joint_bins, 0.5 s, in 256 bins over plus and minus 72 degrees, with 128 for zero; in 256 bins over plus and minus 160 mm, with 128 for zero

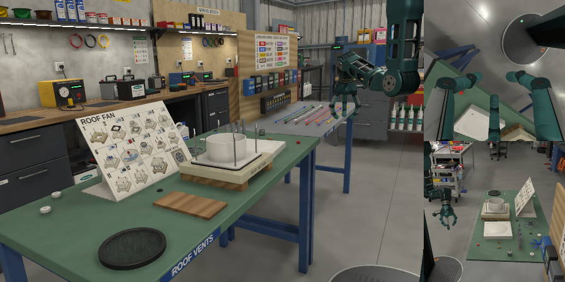R joints 37 -10 123 -24 -80 -144, 276 -208 955, 0 -1 -100, -25 97 -1, 51, tips 0 -34 152, 29 17 152, -29 17 152. Torso joints 825. Base. Camera -69 1219 1233, 58 -77 -26, -81 -59 -6

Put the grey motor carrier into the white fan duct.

129 127 129 129 128 127 89 128 128 128 128 128 128 128 128 128 128 211 128 128
